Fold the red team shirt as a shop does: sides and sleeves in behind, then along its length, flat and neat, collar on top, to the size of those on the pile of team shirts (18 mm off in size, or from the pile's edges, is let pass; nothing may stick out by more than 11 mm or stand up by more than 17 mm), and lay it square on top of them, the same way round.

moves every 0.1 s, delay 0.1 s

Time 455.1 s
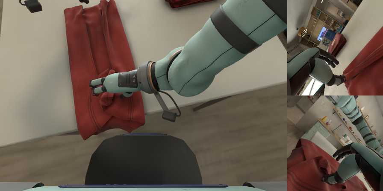C574 R478582274454589501411454502052t513507605i518572605m503572606e555492287 L461574350524592531411534468032t513483605i518438605m504438605e387521274 E500554

R488502497
R487500498
R488498498
R489496499
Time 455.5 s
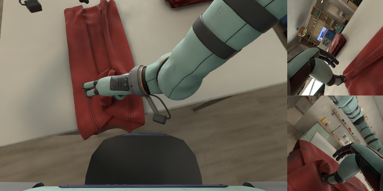C574 R473584274453588501412453502052t513507605i518572605m503572606e549494288 L461574350524592531411534468032t513483605i518438605m504438605e387521274 E500554

R491496499
R493496499
R496496498
R498497499
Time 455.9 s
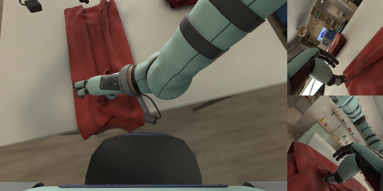C574 R468582274453588501412453502052t513507605i518572605m503572606e546493286 L461574350524592531411534468032t513483605i518438605m504438605e387521274 E500554

R499498499
hold
hold
hold
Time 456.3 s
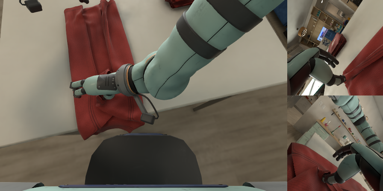C574 R467582274453588501412453502052t513507605i518572605m503572606e545493286 L461574350524592531411534468032t513483605i518438605m504438605e387521274 E500554

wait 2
R500497499
R499496498
R496495498
R494494498
R492495498
